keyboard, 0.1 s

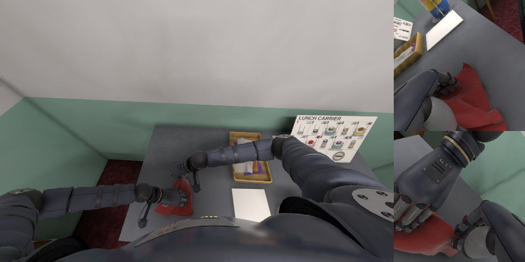R -82 697 206, 4 100 6, -100 5 -2, 0, tips 14 38 125, 20 53 126, 4 50 126, -12 47 122, -27 49 110. L -112 762 88, 1 100 0, -100 1 1, 87, tips 15 4 124, 21 -98 125, 4 -98 126, -12 -98 122, -28 -99 105. Base. Head -9 54. Camera 785, 0 81 58, 100 0 0

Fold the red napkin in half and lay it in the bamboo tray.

L> f2 ring 0 1 0
